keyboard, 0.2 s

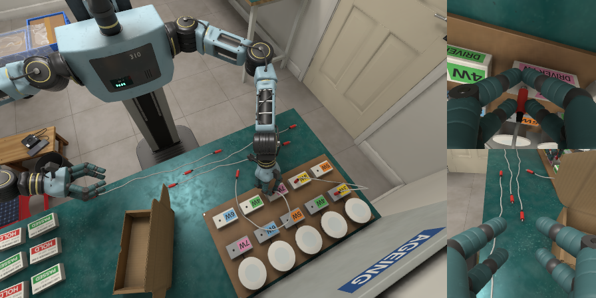R -376 637 222, 86 46 24, 33 -13 -94, 27, tips 19 -22 131, 19 22 131, -19 22 131, -19 -22 131. L 183 762 238, 20 91 -36, 77 8 64, 0, tips 19 7 130, 19 -7 130, -19 -12 132, -19 11 131. Base. Camera 816, 2 88 47, 100 -2 0

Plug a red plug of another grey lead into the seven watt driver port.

L> r3 s1 q2 thumb 0 6 1 index 0 -7 2 middle 0 -8 3 ring 0 8 3
